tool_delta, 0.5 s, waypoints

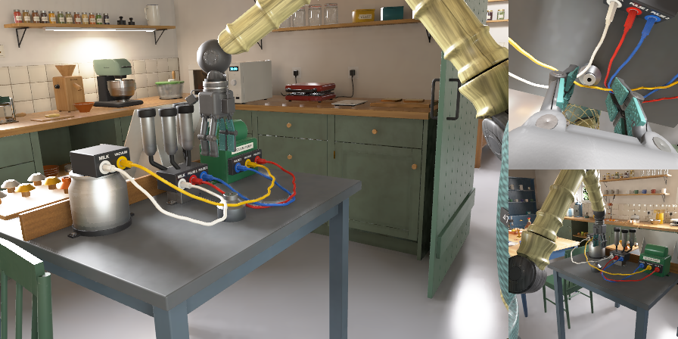R -103 245 1199, -1 100 0, 59 1 81, 60. Camera 433, -1 25 97, 100 4 0

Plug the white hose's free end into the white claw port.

R498500498500499500500
